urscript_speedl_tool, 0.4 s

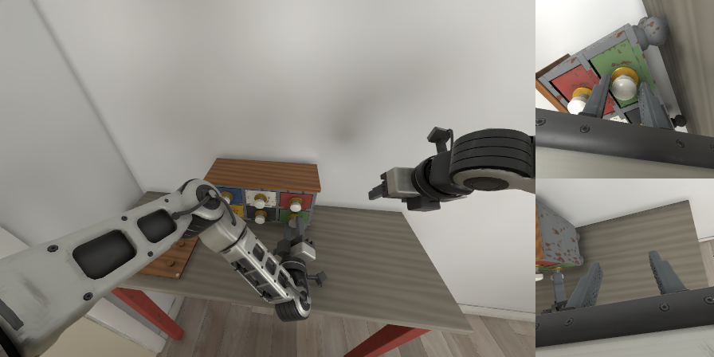R 282 292 306, 7 83 56, 99 0 -11, 62. L 78 450 349, 12 0 99, -64 77 8, 37. Base. Camera 528, 0 62 79, 100 0 0

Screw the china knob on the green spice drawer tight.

speedl(in_tool([0.000, 0.000, 0.000, 0.00, 0.00, 0.00]), a=5) # right
rq_move(110) # right
speedl(in_tool([0.000, 0.000, 0.000, 0.02, -0.01, -0.33]), a=5) # left
rq_move(155) # left
set_base([0.000, 0.000, 0.000])
